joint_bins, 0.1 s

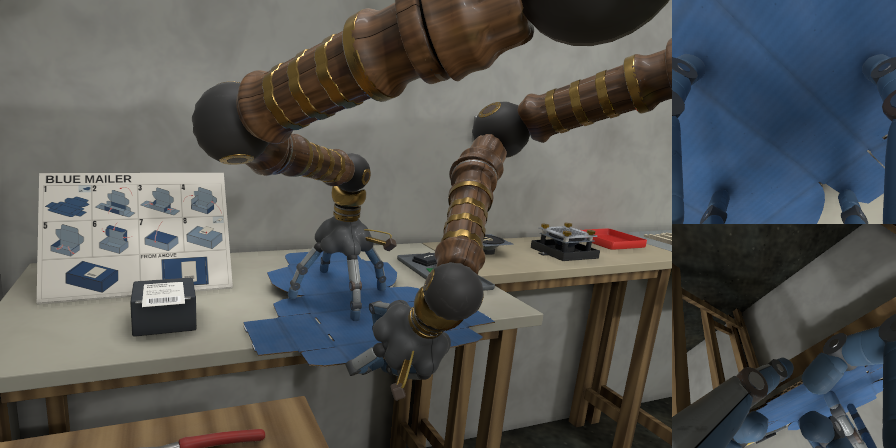R joints -11 73 -128 106 36 -95 137, 463 130 -12, 63 -12 -77, 77 3 63, 14, tips 0 0 179, 34 0 132, 0 34 132, -34 0 132. L joints 31 71 -103 88 64 -72 53, 729 82 34, 14 -3 -99, -97 18 -14, 195, tips 0 109 179, 110 0 179, 0 -110 179, -110 0 179. Torso joints 451. Base. Camera -192 643 457, 84 -49 -24, -50 -87 5

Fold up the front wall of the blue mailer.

129 130 131 133 130 124 127 18 128 128 128 128 128 128 128 129 128 128 128 128 128 128 128 128 128 128 128 255 128 128 128 128 128 128 128 128 128 128 128 128 128 128 128 128
